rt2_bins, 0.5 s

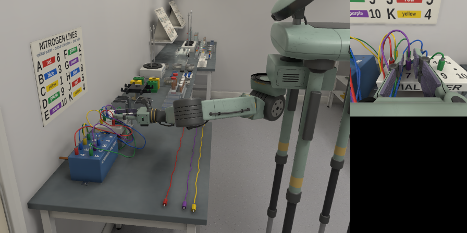R 845 -85 892, 100 1 -5, 1 -100 0, 22. Base. Camera 417 1201 1443, 12 -91 -38, -99 -14 1

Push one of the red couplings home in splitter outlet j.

0 114 128 130 128 128 128 208 128 128 128
